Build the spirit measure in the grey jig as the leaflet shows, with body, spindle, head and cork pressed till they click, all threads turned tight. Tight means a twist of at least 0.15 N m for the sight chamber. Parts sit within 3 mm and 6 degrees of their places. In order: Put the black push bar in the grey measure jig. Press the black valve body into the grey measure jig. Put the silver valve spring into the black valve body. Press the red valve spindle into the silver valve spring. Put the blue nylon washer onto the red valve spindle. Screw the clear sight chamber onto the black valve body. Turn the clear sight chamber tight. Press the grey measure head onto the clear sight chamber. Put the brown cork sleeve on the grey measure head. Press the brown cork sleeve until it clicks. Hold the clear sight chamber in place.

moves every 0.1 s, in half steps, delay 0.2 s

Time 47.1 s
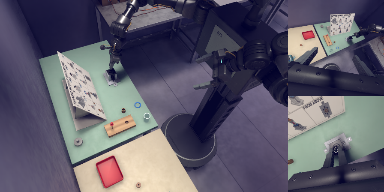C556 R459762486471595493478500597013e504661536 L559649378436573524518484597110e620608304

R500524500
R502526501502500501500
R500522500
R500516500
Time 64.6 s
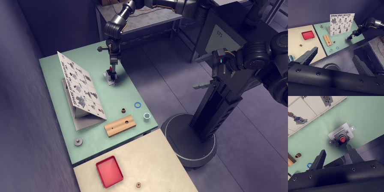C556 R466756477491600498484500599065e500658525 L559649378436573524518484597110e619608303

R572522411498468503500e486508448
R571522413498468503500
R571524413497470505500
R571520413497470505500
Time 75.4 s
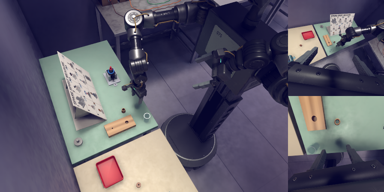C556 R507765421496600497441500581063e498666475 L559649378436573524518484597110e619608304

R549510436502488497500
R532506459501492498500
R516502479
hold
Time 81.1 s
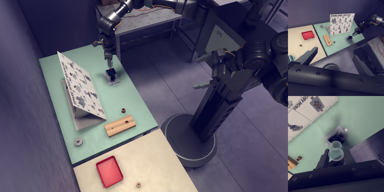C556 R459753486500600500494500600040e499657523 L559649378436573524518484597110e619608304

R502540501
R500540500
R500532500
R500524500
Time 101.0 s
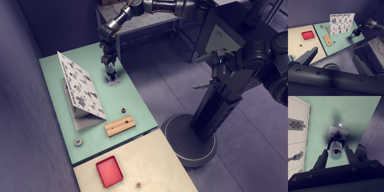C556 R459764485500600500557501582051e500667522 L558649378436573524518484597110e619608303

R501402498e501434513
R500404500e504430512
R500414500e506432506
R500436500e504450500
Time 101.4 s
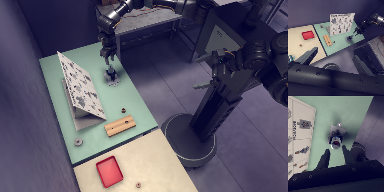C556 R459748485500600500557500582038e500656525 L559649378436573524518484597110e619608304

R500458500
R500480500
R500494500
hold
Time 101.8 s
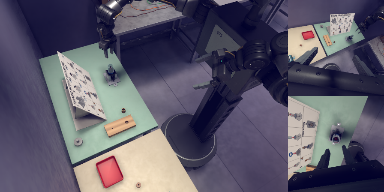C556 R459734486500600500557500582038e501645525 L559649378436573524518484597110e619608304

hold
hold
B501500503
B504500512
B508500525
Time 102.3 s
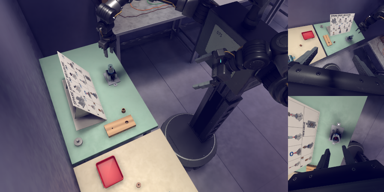C556 R459733486500600500557500582038e501645525 L559649378436573524518484597110e619608304

R499500494 B513500538
R498500492 L498502492 B517501548
L499502490 B520501557
R500500493500500500500 B522501563
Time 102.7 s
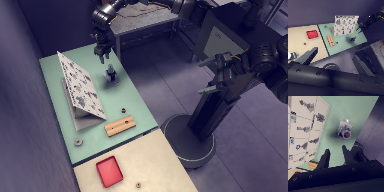C556 R453733468500600500549500587038e493645514 L562649370434573518509485598110e627608301

B523501569
B524501574
B525502575
R501498498 L503500499 B525502575
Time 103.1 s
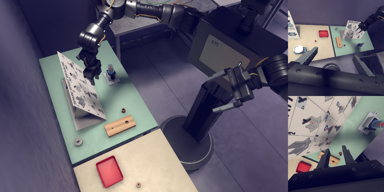C556 R444733425500600500531500595038e474645480 L570649351432573505490484598110e647608297

B523501570
B520501561
B518501556
R500498507 B514501545
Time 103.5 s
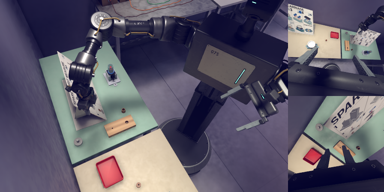C556 R444733378500600500510500600038e462645439 L583649333433573490469484594110e670608298

B510500533
R498500506 B506500520
R498500506
R498500506 L495498504
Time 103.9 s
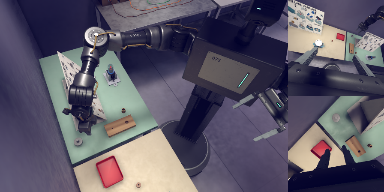C556 R448733354500600500498500600038e459645413 L592649325434573482459484590110e684608300

L497498505
hold
hold
hold
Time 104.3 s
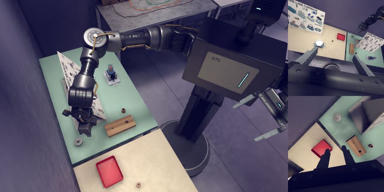C556 R448733354500600500498500600038e459645411 L592649325434573482458484589110e685608300

hold
hold
hold
R489512502500498504500
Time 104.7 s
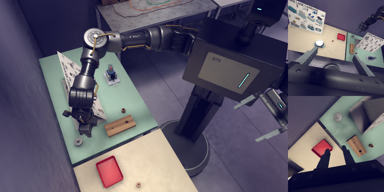C556 R449733353500600500497500600038e459645410 L593649325434573482458484589110e685608301

R478526500500494512500
R460550500500490519500
R442570498499486528500
R429584499495484533500
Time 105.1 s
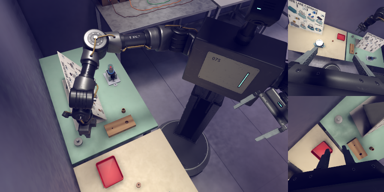C556 R446736353496600500495500600038e459646410 L593649325434573482458484589110e685608301

R425588502494482534500
R425584509494484534500
R433578519495486530500
R447570535495490523500
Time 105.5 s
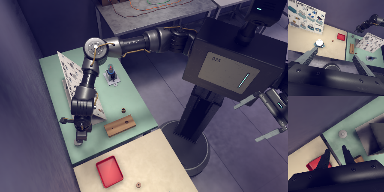C556 R432753353475597496484500599038e459654409 L592649325434573482458484589110e685608301

R463560545496494514500
R479548544e492534538
R491534532
R497518515
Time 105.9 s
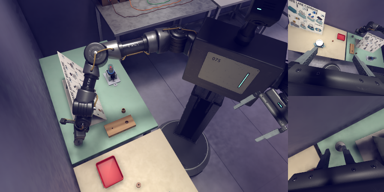C556 R423766360463592492478500597038e458663413 L592649325434573482458484589110e685608301

R500506504
hold
hold
hold
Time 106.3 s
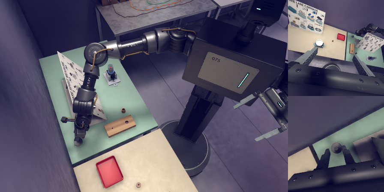C556 R422770363462592491478500597038e457666416 L592649325434573482458484589110e685608301

R501510498
R500524496
R500542496
R500554496
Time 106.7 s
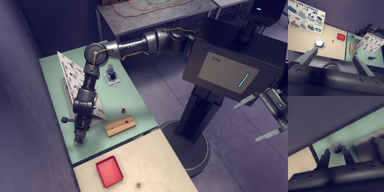C556 R422771362463592491478500597038e457667416 L592649325434573482458484589110e685608301

R501556498
R500548500
R500532500
R500518500
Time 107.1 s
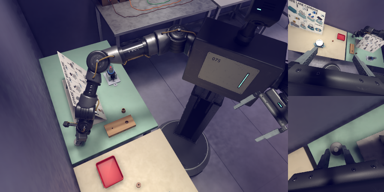C556 R422781362463592491478500598038e459673412 L592649325434573482458484589110e685608301

hold
hold
hold
R500500500502500501462
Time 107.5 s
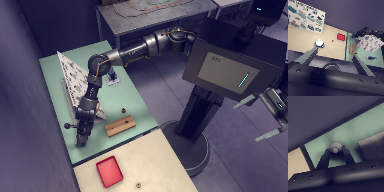C556 R422785362463592491478500597038e460677411 L592649325434573482458484589110e685608301

hold
hold
hold
hold
hold
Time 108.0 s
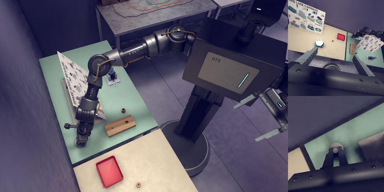C556 R422785362462592492478499597015e460677410 L592649325434573482458484589110e685608301

R502490501
R503476499500498500500
R509452497500494500500
R519424493500486500500
R533406490500478500500e482432536
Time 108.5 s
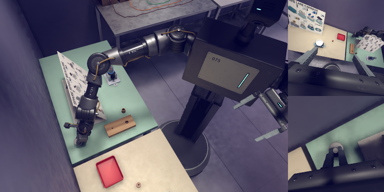C556 R422782361462592491477500597014e460675411 L592649325434573482458484589110e685608301

R545396486500470500500e483426541
R554396483501466498500
R555396481501462498500
R556394479501462498500
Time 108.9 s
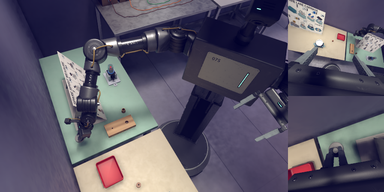C556 R429763359464592485461500592014e456663418 L592649325434573482458484589110e685608301

R557396482501462498500
R555396481501462498500
R552402482501464498500e502446518
R545416486501470498500e503456514
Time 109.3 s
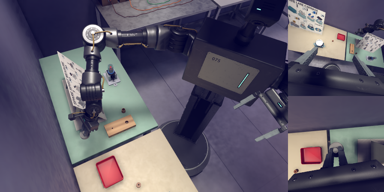C556 R440742355469592476439500579014e455652426 L592649325434573482458484589110e685608301

R534438488500478500500e502470511
R520466494500486500500
R509486497
hold
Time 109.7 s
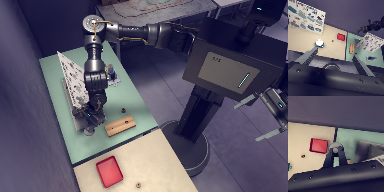C556 R448727353474592471425500566014e455644430 L593649325434573482458484589110e685608301

hold
hold
hold
R500498500 B498500493
B494500482
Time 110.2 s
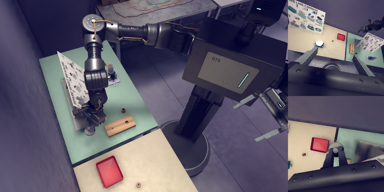C556 R449726353475592471424500565014e455643430 L592649325434573482458484589110e685608301

R498500503 B489500467
L497498508 B485501454
R498498511 B482501443
R499498509 B479501434
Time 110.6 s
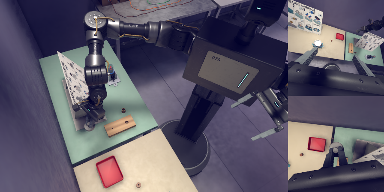C556 R447726362473592472427500568014e457643439 L589649327433573485462484591110e681608300

B477502429
B476502423
L503500499 B475502422
R502498501 B475502423
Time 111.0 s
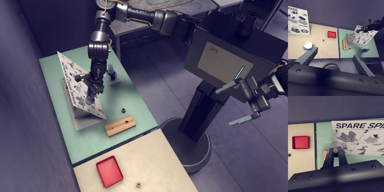C556 R442726402469592477441500581014e467643476 L576649342432573497479484597110e661608297

B476502426
R502498501 B477502430
B480501439
B484501450
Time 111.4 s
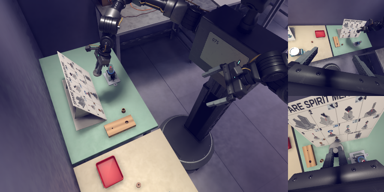C556 R447726450465592485460500592014e487643517 L564649361433573513501484599110e636608298

R500500493 B488501462
R498500492 B491500474
B495500487
R499500494 L500500496
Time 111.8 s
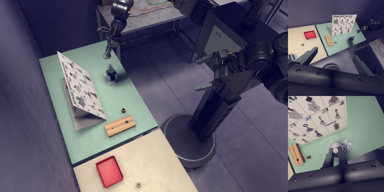C556 R457726482462592490475500597014e506643541 L559649377436573522516484597110e621607303

L500500496
hold
hold
hold
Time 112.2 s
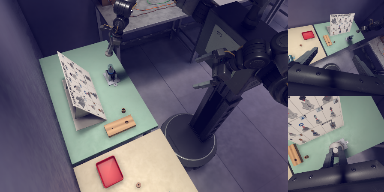C556 R459726485462592491477500597014e509643544 L559649378436573524518484597110e619608303

hold
R502514501
R500532500
R501560503
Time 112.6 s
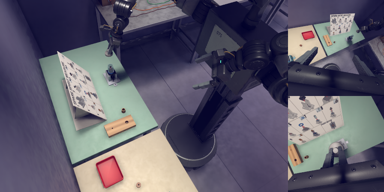C556 R459726485462592491477500597014e509643544 L558649378436573524518484597110e619608303

R501578503
R502588504
R501578503
R502558501
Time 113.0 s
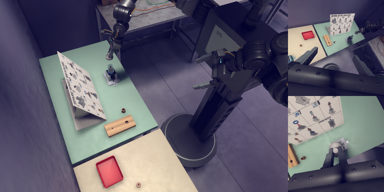C556 R459737485463592491477500597014e508648543 L558649378436573524518484597110e619608303

R502536501
R503516499
hold
hold
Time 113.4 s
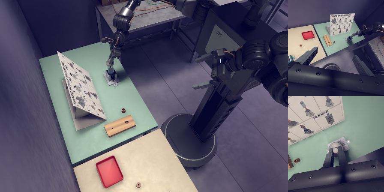C556 R459749486463592491477500597014e507655541 L558649378436573524518484597110e619608303

hold
R499504502
R497508501
R498514499e494500491
R500516500
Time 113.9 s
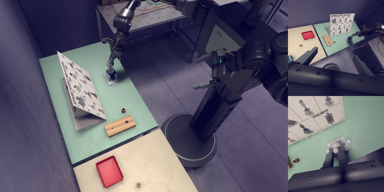C556 R459750486462592491477500597014e507655541 L558649378436573524518484597110e619608303

R500516500
R500512500
R500508500
hold
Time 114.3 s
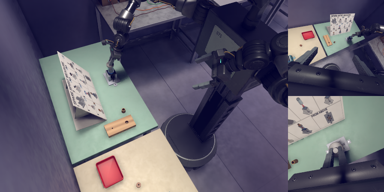C556 R459753486463592491477500597014e506656540 L558649378436573524518484597110e619608303

hold
hold
R500510500
R500516500
R500524500
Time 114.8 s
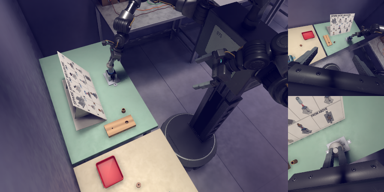C556 R459754486462592491477500597014e506656540 L559649378436573524518484597110e619608303

R499528502499500497500
R499528502
hold
hold
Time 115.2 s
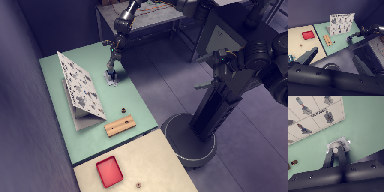C556 R459754486461592491478500597014e506657540 L560648378436573524519484597110e619608303

R499518502
R499510502500500496514
R499508502
hold
hold
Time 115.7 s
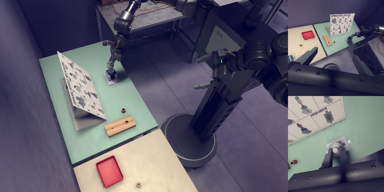C556 R459755486462592491478500598026e506657540 L559649378436573524518484597110e619608303

hold
hold
hold
R499490502
R498472499
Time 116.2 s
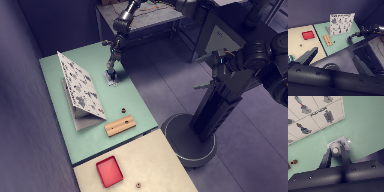C556 R459755486463592491478500597028e506657540 L559649378436573524518484597110e619608303

R501448491500498500500
R509436479501494498518
R518444454501490498500
R525464428500486500500e482472462
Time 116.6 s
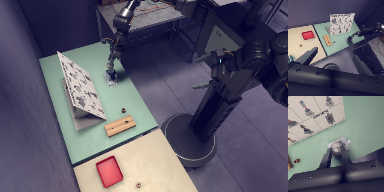C556 R459748485463592491477500597028e507655541 L558649378436573524518484597110e619608303

R530492410501482498500
R530514403501478498500
R534536400501478498500
R535546401500478500500
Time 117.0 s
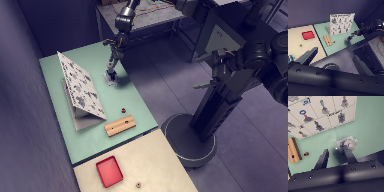C556 R464742471465593487467500594046e504649534 L559649378436573524518484597110e619607303

R536552404500480500500
R534554407501480498500
R534556407499480497500e482534417
R531554408500480500500e488536416
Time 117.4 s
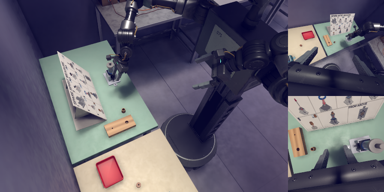C556 R471752451467593483453500588046e498654519 L558649378436573524518484597110e619608303

R532554406500480500500e493540412
R534554407500480500500e496538414
R533552412500480500500
R529548421500482500500
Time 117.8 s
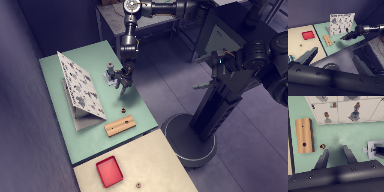C556 R478763433471593479442500581046e495662501 L558649378436573524518484597110e619608303

R523536439500486500500
R516522458498492499500
R506512480
R502504494500498500500
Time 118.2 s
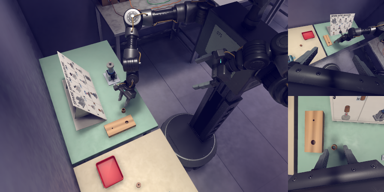C556 R483771418474594477433500574046e496669486 L558649378436573524518484597110e619608303

hold
hold
hold
R503510499
R503524499
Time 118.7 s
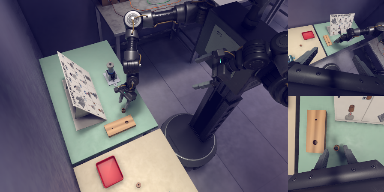C556 R484772417474594476432500573046e496671484 L558649378436573524518484597110e619608303

R504544498
R502556497
R501558498
R500548500
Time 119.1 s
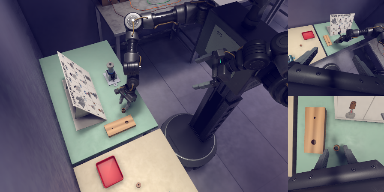C556 R484777416474594476432500573046e497674483 L558649378436573524518484597110e619608303

R500532500
R502518501
hold
hold
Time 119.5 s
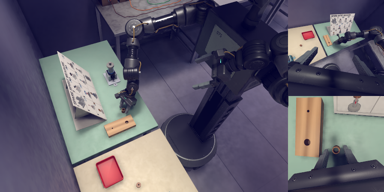C556 R484787416474594476432500573046e499681481 L558649378436573524518484597110e619608303

hold
R500500500499500502460
R500500500499500502460
R500500500500500500460
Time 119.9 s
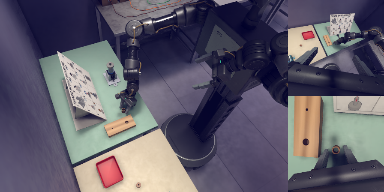C556 R484787416474594476432500573046e499682481 L558649378436573524518484597110e619608303

R500500500501500498460
R500500500500500500471
hold
R502492501
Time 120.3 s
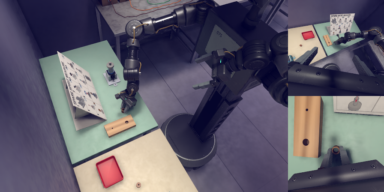C556 R484787416474594476432500573023e499682481 L558649378436573524518484597110e619608303

R502478501
R498456503
R495434508498502499500e486450517
R492422523501506498500
